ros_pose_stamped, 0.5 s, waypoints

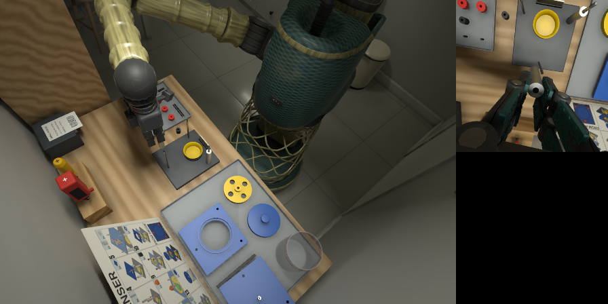R 697 -168 222, 0 -1 -100, 39 92 -1, 16. Camera 916 192 879, -42 -22 -88, -60 80 9
pose: {position: {x: 0.6965, y: -0.1680, z: 0.2218}, orientation: {x: -0.200, y: -0.980, z: 0.004, w: 0.001}}
gripper: {position: 0.0165}

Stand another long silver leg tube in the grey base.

pose: {position: {x: 0.7039, y: -0.1524, z: 0.2220}, orientation: {x: -0.201, y: -0.980, z: 0.002, w: 0.003}}
gripper: {position: 0.0000}
